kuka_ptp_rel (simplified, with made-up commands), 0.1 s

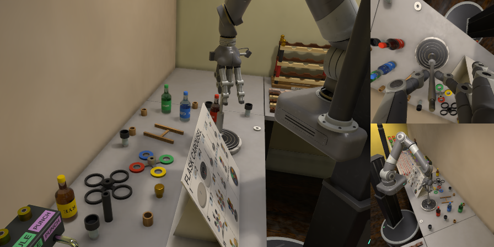R joints -88 38 -74 127 31 61 155, 430 182 248, 0 0 -100, -99 13 0, 11, tips 0 -19 176, 30 102 174, 0 16 178, -30 94 176. Torso joints 839. Base. Camera -480 758 660, 80 -37 -47, -40 -91 3

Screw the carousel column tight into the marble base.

PTP_REL {A1 1.00, A2 -1.83, A3 1.89, A4 0.02, A5 -1.69, A6 -1.76, A7 -6.09}
GRIP(21.1)
SET_thumb({thumb_x 0.0, thumb_y -1.4, thumb_z 0.4})
SET_index({index_x 0.0, index_y 6.2, index_z -4.6})
SET_middle({middle_x 0.0, middle_y 2.1, middle_z 0.3})
SET_ring({ring_x 0.0, ring_y 8.5, ring_z -4.5})
